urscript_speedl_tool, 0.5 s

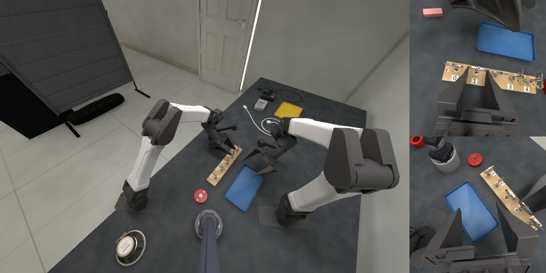R 187 525 278, -64 72 -26, -43 -5 90, 75. L 136 575 392, 57 69 -45, -62 0 -78, 37. Camera 641, 0 76 65, 100 0 0

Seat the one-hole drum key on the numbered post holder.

speedl(in_tool([0.000, 0.000, 0.000, 0.00, 0.00, 0.00]), a=5) # right
rq_move(1) # right
speedl(in_tool([-0.009, 0.001, 0.009, 0.00, 0.01, 0.00]), a=5) # left
rq_move(164) # left
